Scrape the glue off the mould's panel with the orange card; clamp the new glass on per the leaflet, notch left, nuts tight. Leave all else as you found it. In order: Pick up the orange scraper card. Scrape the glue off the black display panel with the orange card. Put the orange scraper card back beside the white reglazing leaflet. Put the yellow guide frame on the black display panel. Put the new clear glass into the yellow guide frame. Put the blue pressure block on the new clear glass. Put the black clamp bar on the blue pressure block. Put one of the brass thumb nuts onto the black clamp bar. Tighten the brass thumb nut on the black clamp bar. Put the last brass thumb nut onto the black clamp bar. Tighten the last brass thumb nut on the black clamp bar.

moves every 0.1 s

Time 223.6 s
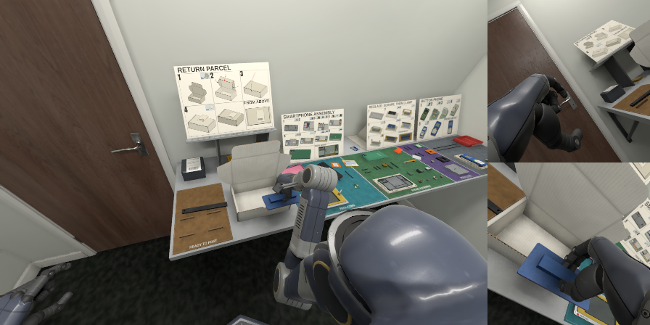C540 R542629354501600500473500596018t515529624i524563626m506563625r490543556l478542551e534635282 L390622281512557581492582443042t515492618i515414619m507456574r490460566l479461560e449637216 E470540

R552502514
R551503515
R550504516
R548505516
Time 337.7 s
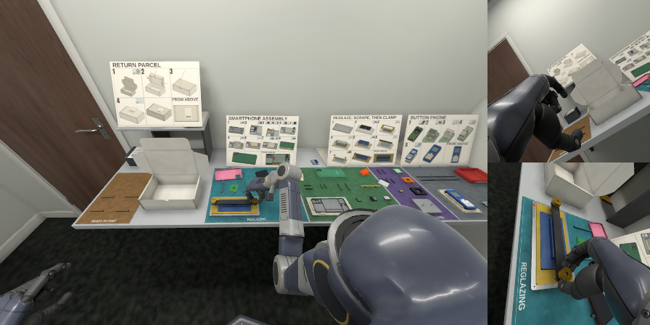C540 R513651365500600500413500549020t515528625i524564626m507564626r490540566l479539559e534634288 L390622281512557581492582443042t515492618i515414619m507456574r490460566l479461560e450637216 E470540

Rt501515496i499495499m499492497r500500499
Rt503529490i498490496m499486495r500500497l501500497
R501499499t503531489i498488496m499486495
Ri498488496m500486494r500500497
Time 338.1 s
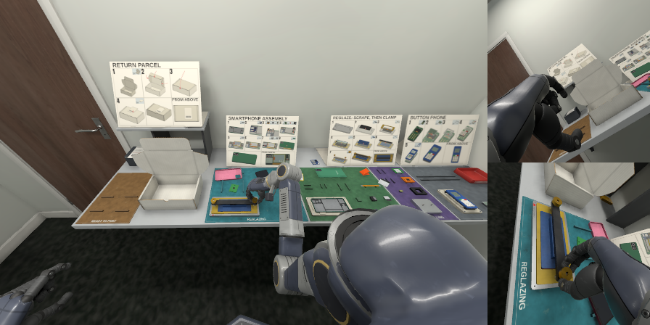C540 R513651365500600500413500549016t516532625i524563625m506563625r490540563l479539557e534634288 L390622281512557581492582443042t515492618i515414619m507456574r490460566l479461560e449637216 E470540

Rr500500497l501500498
Rt502529488i498486495m500485494r500500497l501500498
Rt502530487m499485493r500500497l500500498
Rt502531487r500500497l500500498
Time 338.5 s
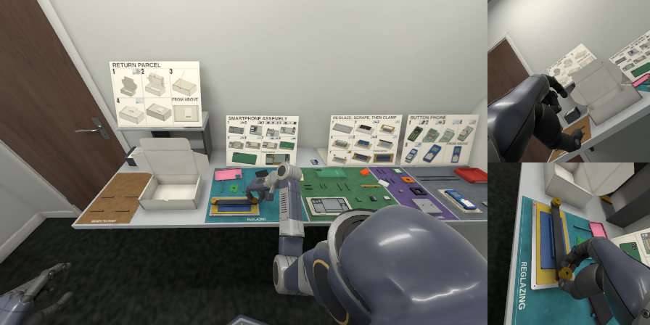C540 R514651365500600500413500549016t516532625i525563625m506563625r491540559l479539554e534634287 L390622281512557581492582443042t515492618i515414619m507456574r490460566l479461560e449637216 E470540

Rt503533485i497485494m499483492l500500498
Rt503534484i496484494r499501498l500501498
Rt504535484m499482492
Rt504537482i497483493m499481491l500501499
Rr500502499l500501499
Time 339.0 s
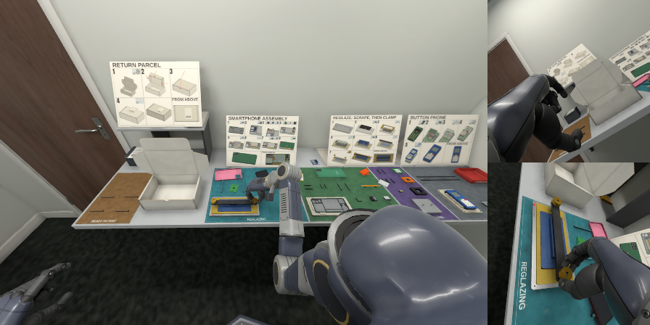C540 R513651365500600500413500549016t515532625i524562625m507563625r490540557l479540552e534634287 L390622281512557581492582443042t515492618i515414619m507456574r490460566l479461560e449637216 E470540

hold
R500499499500501500500m497481491l500501499
R500499498500518500500
R500499499500540500500
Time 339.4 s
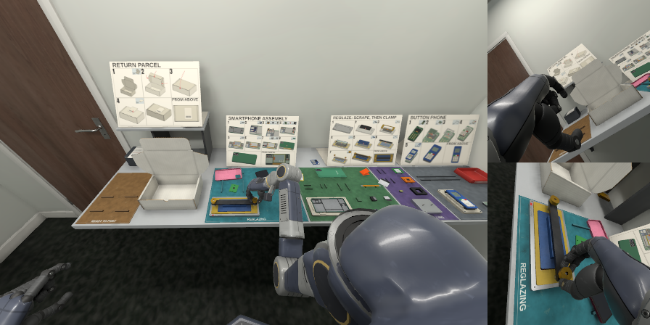C540 R513651365500600500419500558015t514532624i525562625m507563625r490542556l478542551e534635285 L390622281512557581492582443042t515492618i515414619m507456574r490460566l479461560e449637216 E470540

R500499499500550500500
R500499500500552500500
R500499500501552500500
R500499500501552500500t508537482r500501499
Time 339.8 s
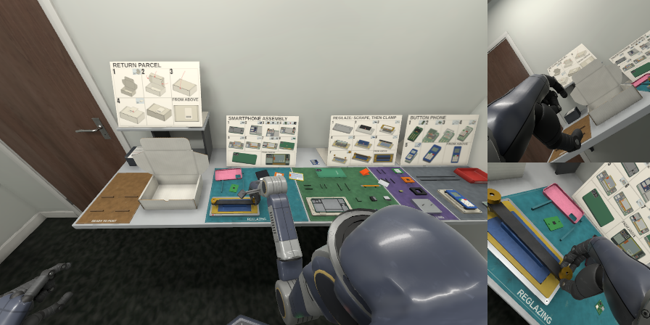C540 R513651365500600499482501598015t513532624i525562625m506563625r490542556l478542551e535637274 L390622281512557581492582443042t515492618i515414619m507456574r490460566l479461560e449637217 E470540

R500499500501552500500
R501499501500553499500
R501499501500554499500
R501499501500555499500e468489528
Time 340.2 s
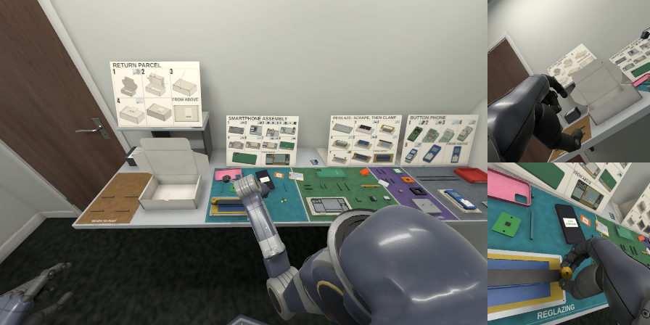C540 R513651365500600500558500582015t514532624i525562625m506562625r490543556l478542551e529635280 L390622281512557581492582443042t515492618i515414619m507456574r490460566l479461560e450637217 E470540

R501499501500555500500
R502499500500554500500
R502499500500540499500
R502498500499519499500t510537482i495483493
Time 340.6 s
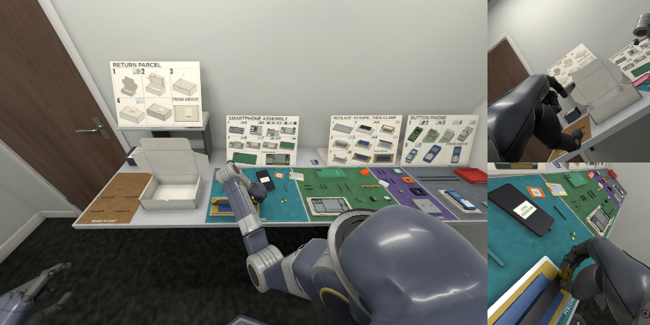C540 R513651365500600501597500523014t512533624i525561625m506563626r490543556l478542551e516629291 L390622281512557581492582443042t515492618i515414619m507456574r490460566l479461560e450637216 E470540

hold
hold
Rt510536483i497483493m499482491
R503499498t505518494i499492497m500491496
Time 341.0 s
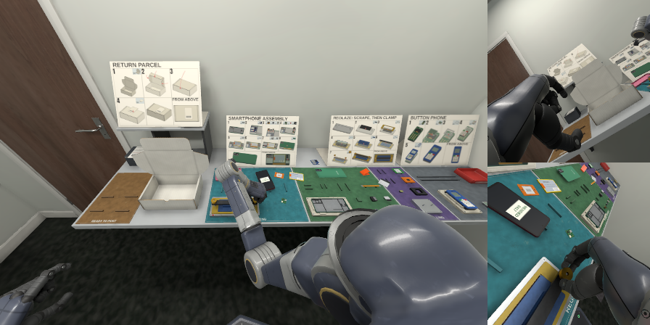C540 R513651365500600500598500518015t513532624i524562625m506563626r490543556l478542551e515628292 L390622281512557581492582443042t515492618i515414619m507456574r490460566l479461560e450637216 E470540

R504498498t499500500i500499500m501500500
Rt499499500i500501500m500502500
R503499499500497500500t499498500i499503500m500503500
R502500499500478500500t500499499i499504500m500504500
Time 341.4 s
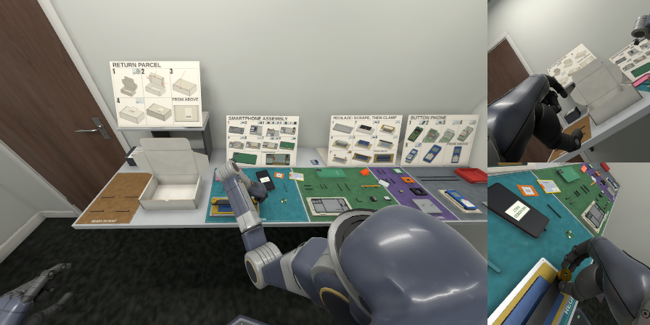C540 R514651365500600500598500520021t512527625i524564625m507565626r490543556l478542551e516629292 L390622281512557581492582443042t515492618i515414619m507456574r490460566l479461560e450637216 E470540

R502500499500457500500t501493499i500509500m500508500r500498502l500499502
R502500498500447500500t502493499i500506500m500506500r500499504l500499503
R501500498500446500500t502494499r500497505l501498506
R500499499500446500500t501499500r500499506l500500504
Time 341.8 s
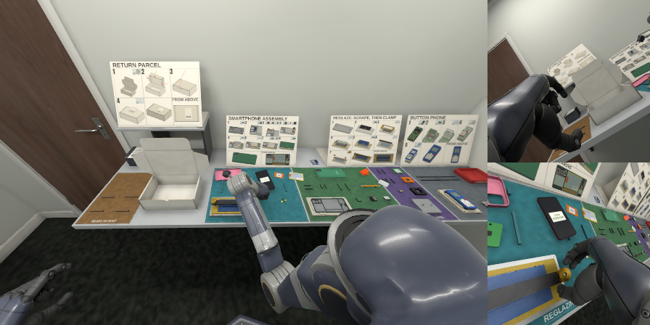C540 R514651365500600500561500579036t514520624i524571625m507572626r490541560l478540554e528635280 L390622281512557581492582443042t515492618i515414619m507456574r490460566l479461560e450637217 E470540

R500499500500446500500t501501500l500500502
R500500500500447501500t500502501r500501503l500500502
R501500499500448501500r500500502
R501499499501448501500t500501500r500500502
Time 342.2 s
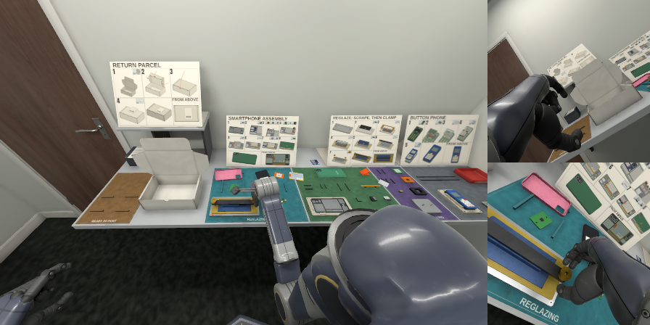C540 R514651365500600499486501599035t515522625i524571625m507572626r490541564l478540558e534637274 L390622281512557581492582443042t515492618i515414619m507456574r490460566l479461560e450637217 E470540

R501499499501448501500l500500501
R501499500500447501500
R500499500500448501500
R500499500501464501500
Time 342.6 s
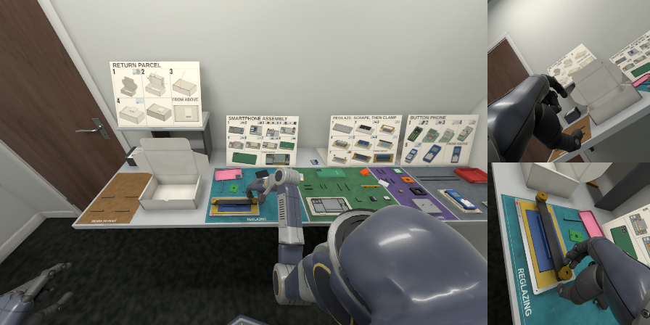C540 R514651365500600500420500560034t515522624i524571625m507572626r490540566l478540559e533635285 L390622281512557581492582443042t515492618i515414619m507456574r490460566l479461560e449637216 E470540

R501499499500485501500l501499501
R501499498
hold
Rt500502500i500499500m500497499
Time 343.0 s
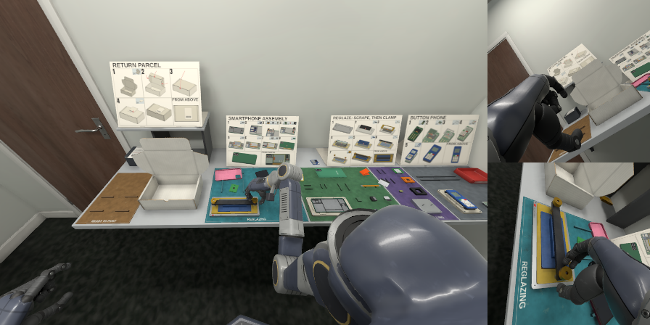C540 R514651365500600500413500549034t515522624i524571625m507572626r490540566l479539559e533634288 L390622281512557581492582443042t515492618i515414619m507456574r490460566l479461560e450637216 E470540

R499500500t500504500i500496500m500494499
R498500500t500504500m500495500
Rt500504500i500496500m500496500
Rt500504500i500496500m500496500
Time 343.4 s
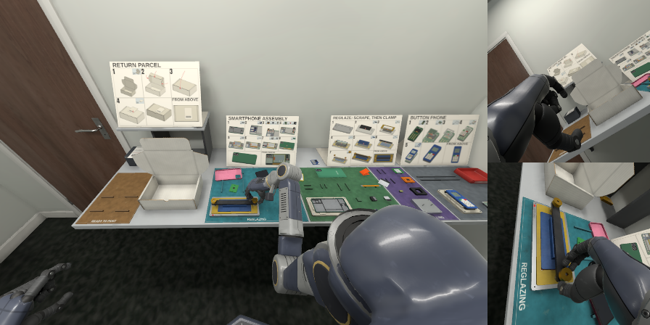C540 R513651365500600500413500549025t515527624i524567625m507566625r490540566l479539560e533634288 L390622281512557581492582443042t515492618i515414619m507456574r490460566l479461560e450637216 E470540

Rt500504500i500496500m500495500
Rt500504500i500496500m500498500
Rt500499500i500496500m500501500
Rt500504499i500499500m500497499
Rt502518494i499493497m499490496r500500498l500500498
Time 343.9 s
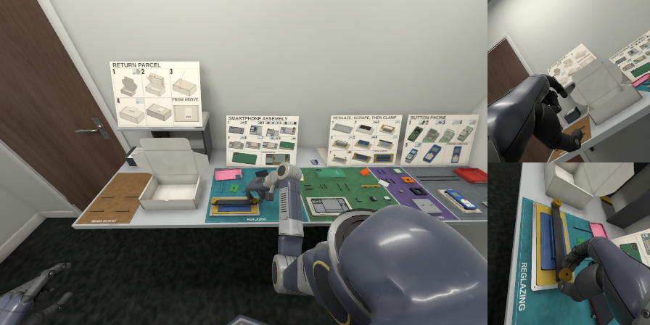C540 R513651365500600500413500549019t515529624i524563625m507564625r490540566l479539559e533634288 L390622281512557581492582443042t515492618i515414619m507456574r490460566l479461560e450637216 E470540

Rt503528490i498488496m499485494r500500497
Rl501500497
Rr500500497
R500499500500502500500i498489496r500500497l501501497
